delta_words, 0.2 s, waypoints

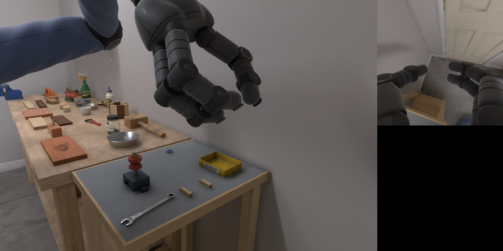R 61 61 282, 58 74 -34, -62 13 -77, 43, tips 0 -39 165, 15 26 160, -15 26 160. Base. Camera 405, 0 29 96, 100 -1 0

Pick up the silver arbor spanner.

R left 1 up 1 away 1 tipaway 0 close 12t500509493i500495499m500495499 B485499530
